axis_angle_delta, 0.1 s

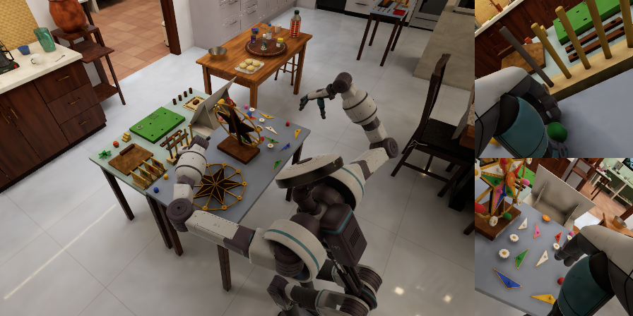R 442 -626 1090, 0 0 -100, 100 0 0, 119, tips 21 -14 152, 30 130 154, 6 130 155. L 939 -51 827, 3 1 -100, -97 -23 -4, 42, tips 22 -27 153, 34 -89 154, 9 -89 155. Base. Camera -61 690 2085, 44 -54 -71, -79 -62 -2

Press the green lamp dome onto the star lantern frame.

right position: 0.0 0.0 0.0
left position: 0.0 0.0 -0.2; thumb: 0.0 0.0 0.0; index: 0.0 0.0 0.0; middle: 0.0 0.0 0.0
base: 0.0 0.0 0.0
